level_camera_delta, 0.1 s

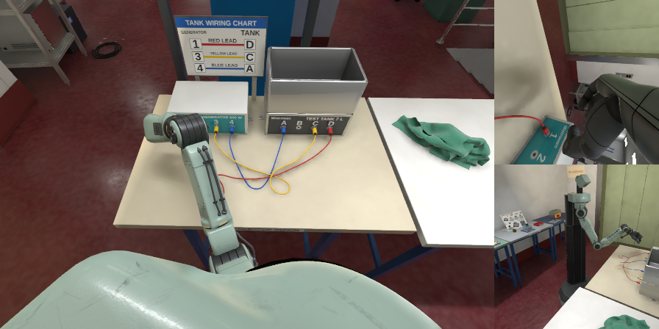R -243 579 553, 5 64 77, -100 6 2, 24, tips 22 26 129, 23 86 131, 8 52 90, -13 48 79. Base. Head 39 55. Camera 741, 0 81 58, 100 0 0

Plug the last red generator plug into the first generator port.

R499490486499500500501t500500500i500500500m500500500r500500500 B500500500
